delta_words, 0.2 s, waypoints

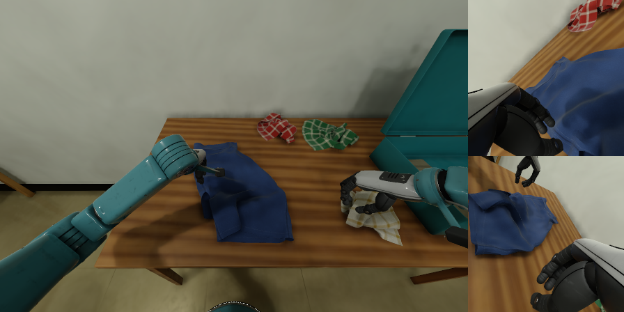R 300 379 199, 1 100 -1, -60 1 80, 15, tips 15 33 123, 21 62 124, 4 63 125. L -104 431 326, 0 100 -2, 5 -2 -100, 19, tips 15 -30 125, 21 -64 125, 4 -64 125. Base. Head 0 46. Camera 520, 0 72 70, 100 0 0

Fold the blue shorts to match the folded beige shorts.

R right 2 near 2 tipaway 0 open 4t500497501i500502501m500501501 L right 1 up 1 near 1 tipaway 0 open 1t500500500i500500500m500500500 B465474500
